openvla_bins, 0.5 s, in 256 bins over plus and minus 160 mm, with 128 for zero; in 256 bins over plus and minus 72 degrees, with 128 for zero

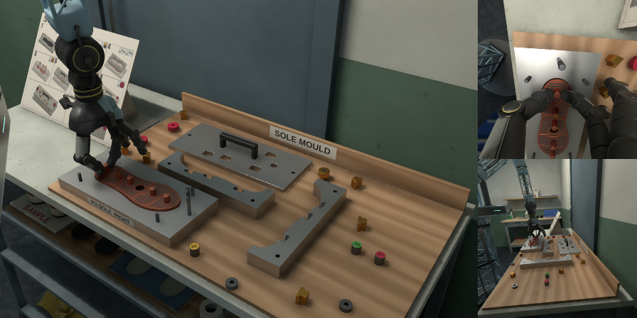R -318 9 1183, 3 82 57, 58 -48 66, 10, tips 0 -18 175, 30 95 176, 0 16 178, -30 94 176. Base. Camera 729, 0 -84 -55

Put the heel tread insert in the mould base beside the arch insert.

135 112 108 128 135 133 55 128 117 129 128 142 121 128 139 128 128 142 121 128 128 128
